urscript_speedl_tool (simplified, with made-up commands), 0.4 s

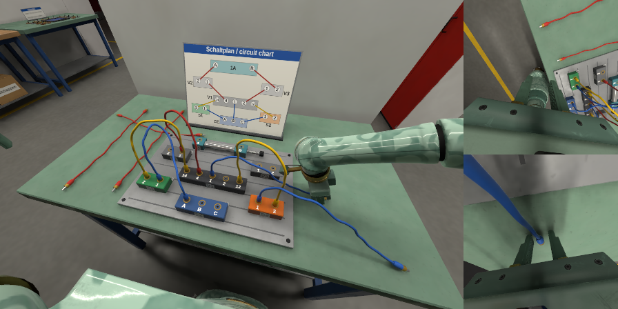R 284 486 267, 42 91 -5, 14 0 99, 31. L -465 224 225, 1 100 1, 73 -1 69, 34. Base. Head 12 47. Camera 502, 0 74 68, 100 0 0

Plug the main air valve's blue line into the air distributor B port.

right: speedl(in_tool([0.001, 0.001, 0.000, 0.00, -0.01, -0.01]), a=5)
right: rq_move(255)
left: speedl(in_tool([0.000, 0.000, 0.000, 0.00, 0.00, 0.00]), a=5)
left: rq_move(177)
set_base([0.000, 0.000, 0.000])
set_head([0.00, 0.00])
